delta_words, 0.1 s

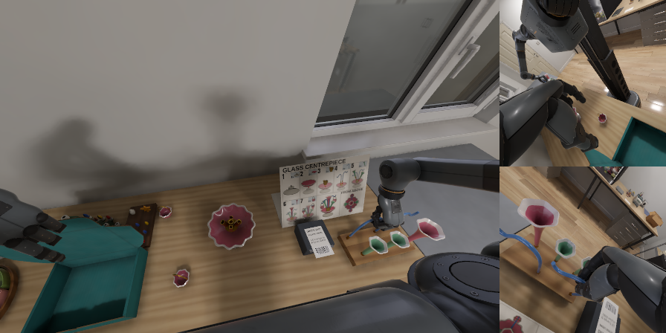R 468 604 281, -6 98 21, 21 22 -95, 0, tips 17 38 124, 24 53 124, 6 52 125, -13 40 67. L -428 381 120, 0 100 -1, -96 0 29, 47, tips 17 -3 124, 27 -89 125, 6 -44 75, -13 -40 66. Base. Head -10 48. Camera 797, 0 74 67, 100 0 0

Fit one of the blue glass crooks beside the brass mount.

R left 1 up 18 near 1 tipnear 7 tipright 1t502517493i499491497m500492496r500500497 L left 1 close 1t500500500i500500500m500500500r500500499 B500500500
